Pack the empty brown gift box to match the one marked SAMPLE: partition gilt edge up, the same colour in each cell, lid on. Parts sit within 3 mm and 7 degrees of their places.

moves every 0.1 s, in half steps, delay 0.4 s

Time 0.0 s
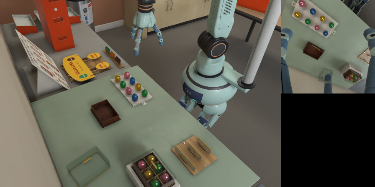C543 R509623463500600500563500422142t500418647i571541647m429541647e591545486

hold
B496501499
B484504495
B469507490
B456511486
B448513484
B446513483
B448513483
B455511485
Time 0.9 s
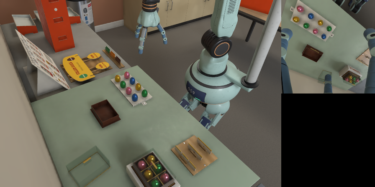C543 R514624466501600501561500421142t500418647i571541647m429541647e596545489

B466508489
B481505494
B498502498
B512503500
B525507501
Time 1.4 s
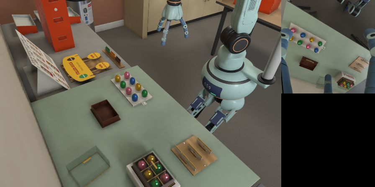C543 R540623483500600500557500417142t500418647i571541647m429541647e623545500

B537512500
B546515500
B553518500
B557519500
B558519499
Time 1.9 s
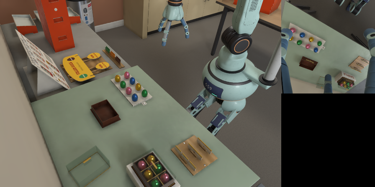C543 R540623481500600500556500417142t500418647i571541647m429541647e624545498

B557518499
B552517500
B543514500
B533511500
B522507500
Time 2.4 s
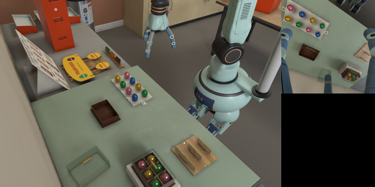C543 R522623458500600500556500417142t500418647i571541647m429541647e605545474

B509503500
hold
hold
hold
hold
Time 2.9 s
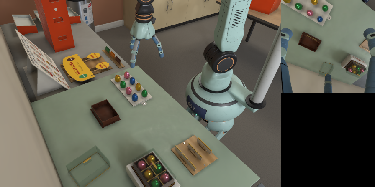C543 R507624439501600501556500417142t500418647i571541647m429541647e591545456

hold
hold
R509510486500508500500t500504500i496498500m504498500
R518522468500516500500t500512500i490494500m510494500
R528534449500526500500t500512500i490494500m510494500
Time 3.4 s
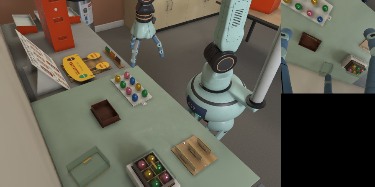C543 R507624440501600500556500417142t500418647i571541647m429541647e591545456

R538546437500534500500t500509499i491495499m509495499
R541550430498536500500t500506500i491495500m509495500
R541548430498538500500t500505500i490495500m510495500
R541548430498538500500t500506500i490494500m510494500
R541550430498538498500t500507500i490494500m510494500
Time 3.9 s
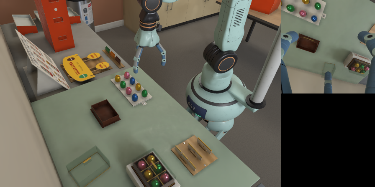C543 R512629432500600501542501409123t500430647i560535647m440535647e592544457

R540550428498538498500t500508500i490494500m510494500
R539550431498536500500t500508500i490494500m510494500
R541550430498538500500t500508500i490494500m510494500
R541550430498538498500t500508500i490494500m510494500
R540550428498538498500t500508500i489494500m511494500
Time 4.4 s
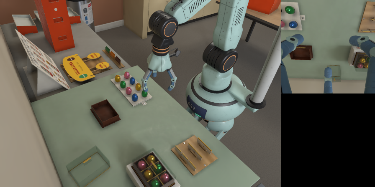C543 R523642415500600501511501401097t500439647i547527647m453527647e590545458

R540550428498538498500t500511500i489494500m511494500
R542550428498538500500t500512500i489494500m511494500
R542552428498538500500t500512500i490494500m510494500
R542552428498536498500t500512500i495497500m505497500
R540554428498534498500t500513500i496497500m504497500
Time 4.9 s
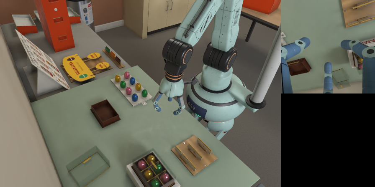C543 R535656394500600501473501404062t500453647i530518647m470518647e582546451

R540558428498536500500i499499500m501499500
R537562433498536500500t500505498i490495496m509495496
R530562447498536498500t500504500i499500500m501500500
R521562463498536498500t500506498i494496497m507496497
R511554482498532500500t500510496i490494494m511494494
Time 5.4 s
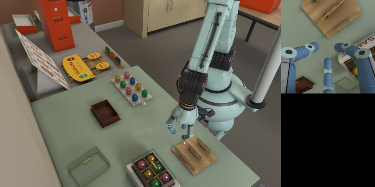C543 R546669377500600501444501417034t500471647i520512647m480512647e575551437

R503542493498524500500t500500501i503502501m497502501
R500524498498512500500m493504503
R500508500498504500500
hold
hold
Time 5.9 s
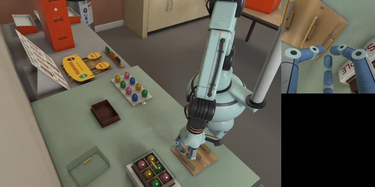C543 R554685365500600501420500440014t500482644i512507643m489507643e571559421

R496508501
R492518502500498500500t500506499i496498500m504498500
R494524501
R498524500t500505500i496497500m504498500
R500520502t500504500i496497500m504498500
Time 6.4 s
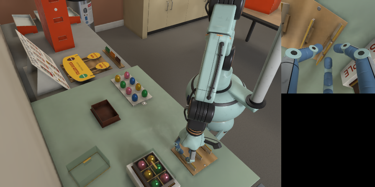C543 R554689365500600500417500444026t500479647i518511646m482510646e571560419

R500512500t500504500i496497500m504498500
R500506500t500505500i496498500m504497500
Rt500504500i495498500m504497500
Ri495497500m504497500
Rt500499500i500499500m505497500
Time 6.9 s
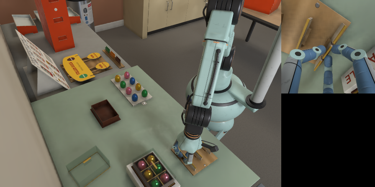C543 R553694365500600500417500444013t500486646i513507647m487508646e569563416

Rm505497500
Rt500502499i498498499m502498499
R500496500t500506498i493496497m505497496
R500480500t500509496i489494494m508495494
R495464503t500510495i489493493m510493493
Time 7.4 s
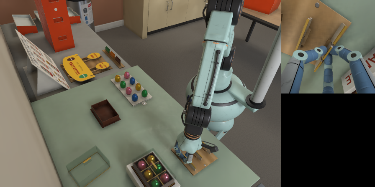C543 R553695365500600500417500443005t500488647i509506647m492505648e569563416

R468456523
R439458543
R421472555502500498500
R412486561
R410494561
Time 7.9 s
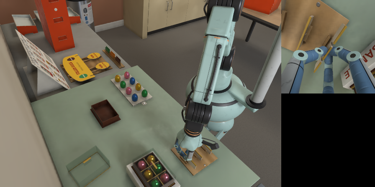C543 R552691366500600500418500443001t500490646i507505646m494505646e570561418

R411494563
R411496565
R411496563
R410496561
R411496563502502500500
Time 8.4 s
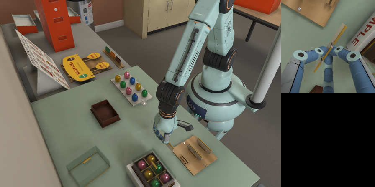C543 R531684379501600500418501443001t500490646i506505646m494505646e565558428

R409496565
R411496563502500502500
R412496561
R412494561i491492494m508492494
R411496563
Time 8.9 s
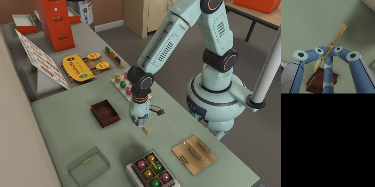C543 R507683396502600500417502444001t500490646i506505646m494505646e556560434

R411496563502500500500
R413502563
R420508557
R441520541
R466528523
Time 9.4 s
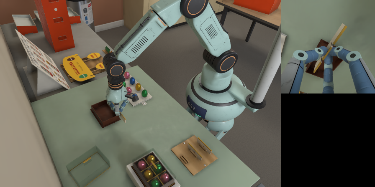C543 R480681415502600501417502444001t500490646i506504646m494504646e545565438

R486520509
hold
hold
hold
R500508500
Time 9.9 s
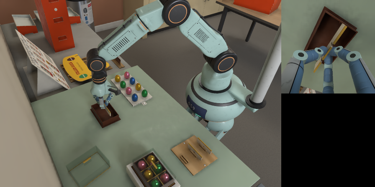C543 R464686426503600501417503444001t500490646i506504646m494504646e533575442

R500518500498500498500
R500526500
R500530502
R500530500t499510495i492493495m507493495
R500528500
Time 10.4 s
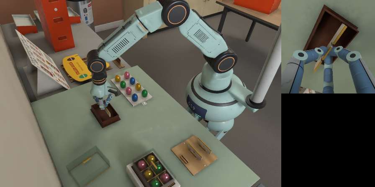C543 R463686426502600501417503444001t500490646i506504646m494504646e532575442

R500522500
R500514500t499508496i494494496m506494496
R500506500t500503499i498498499m502498499
Rt500499500i501501500m499501500
Rt500497500i503502500m497502500
